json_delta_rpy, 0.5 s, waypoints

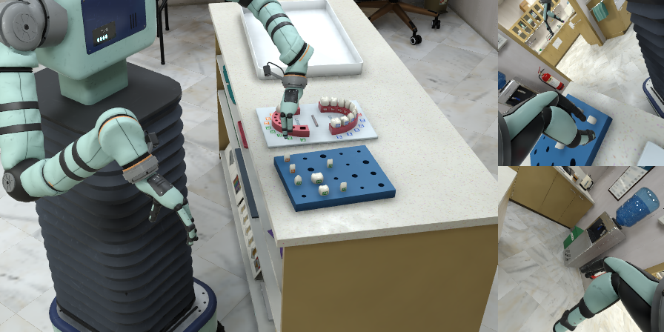R 476 -277 207, -1 0 -100, 100 0 -1, 81, tips 13 -10 103, 18 89 104, 3 90 105. L 361 287 92, -1 1 -100, -48 88 2, 10, tips 13 -23 105, 13 -55 105, 6 -37 62. Base. Camera 1155 -958 999, -49 66 -57, 81 59 0

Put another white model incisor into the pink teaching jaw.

{"right": {"position": {"x": 0.0, "y": -0.3, "z": -0.2}}, "left": {"position": {"x": 21.6, "y": -29.8, "z": -8.2}, "rotation": {"roll": -0.8, "pitch": -0.8, "yaw": 19.9}, "grip": 0.13, "thumb": {"thumb_x": 0.0, "thumb_y": 0.7, "thumb_z": -0.2}, "index": {"index_x": 0.0, "index_y": 0.3, "index_z": 0.0}, "middle": {"middle_x": 0.0, "middle_y": -0.1, "middle_z": -0.6}}, "base": {"forward": -0.1, "left": 0.0, "turn_left": 0.0}}
